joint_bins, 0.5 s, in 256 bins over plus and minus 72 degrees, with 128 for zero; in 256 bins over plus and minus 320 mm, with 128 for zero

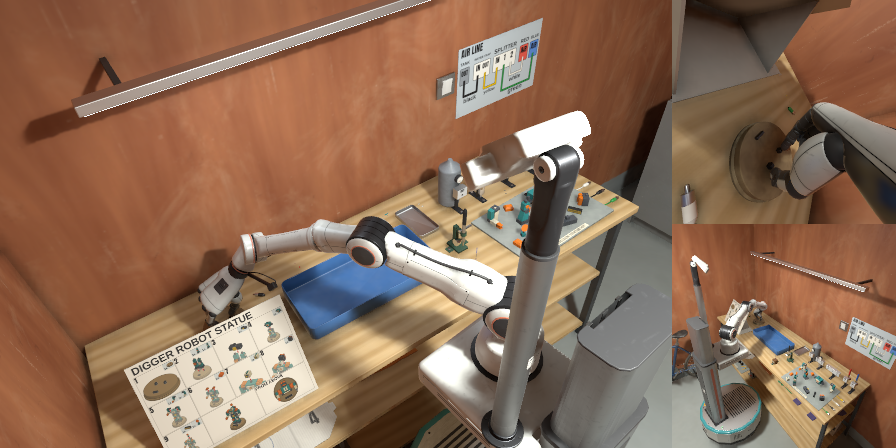R joints -28 67 48 34 48 -118, 755 489 50, 34 6 -94, -12 99 2, 21, tips 22 39 175, 21 100 178, 9 62 94, -14 59 84, -31 58 77. Torso joints 557. Base. Camera -339 650 1251, 66 -37 -65, -58 -81 -12

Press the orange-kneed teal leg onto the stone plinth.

132 135 114 122 148 111 12 128 129 128 128 127 128 128 128 129 128 128 128 128 127 129 128 128 128 128
